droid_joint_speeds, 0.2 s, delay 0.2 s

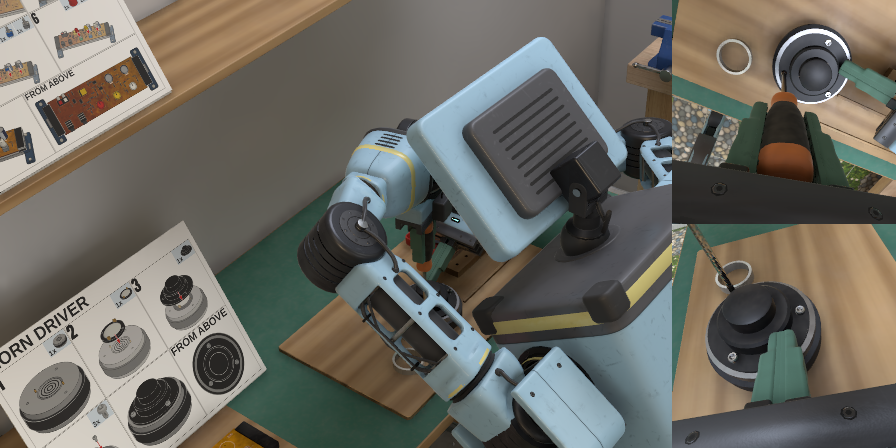R joints 106 54 -80 110 121 -46 -53, 488 -89 68, -1 84 -54, 100 1 1, 0. L joints 158 10 -103 94 -56 83 90, 443 -12 200, 0 1 -100, 21 -98 -1, 29. Torso joints 312. Base. Camera -456 1145 1360, 55 -58 -60, -76 -64 -7

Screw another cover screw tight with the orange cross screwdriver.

[0.00, 0.00, 0.00, 0.00, 0.00, 0.00, 0.00, 1.00, -0.23, 0.03, 0.26, 0.00, -0.21, 0.20, -2.14, 1.00, 0.000, 0.000, 0.000, 0.00]
